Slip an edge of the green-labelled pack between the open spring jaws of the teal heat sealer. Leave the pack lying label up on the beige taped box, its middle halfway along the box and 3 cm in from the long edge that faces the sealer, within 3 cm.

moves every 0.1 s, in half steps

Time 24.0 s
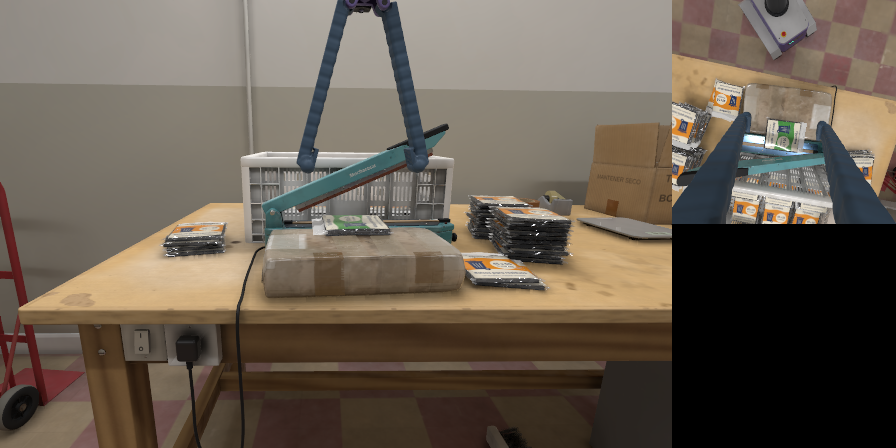C514 R510513412500600500400500490172e535351323

hold
hold
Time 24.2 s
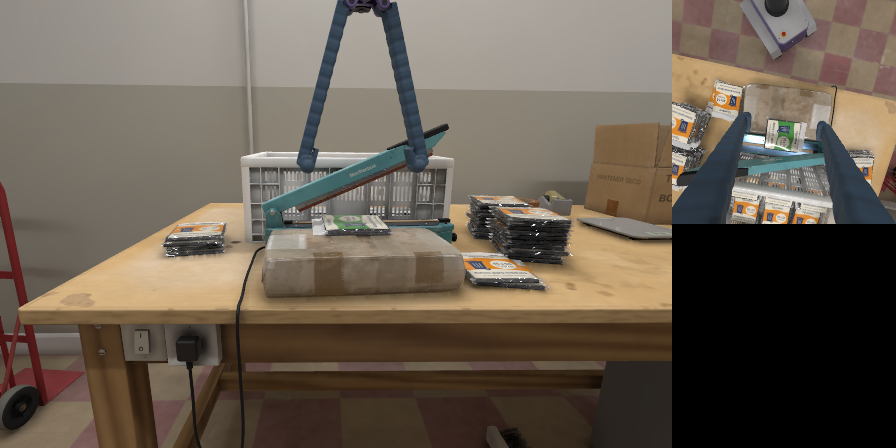C514 R510513412500600500400500490172e535351323

hold
hold
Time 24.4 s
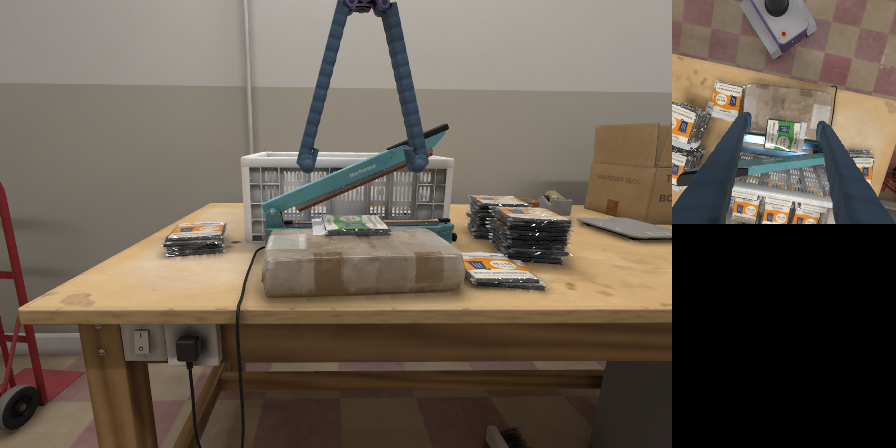C514 R510513412500600500400500490172e535351323

hold
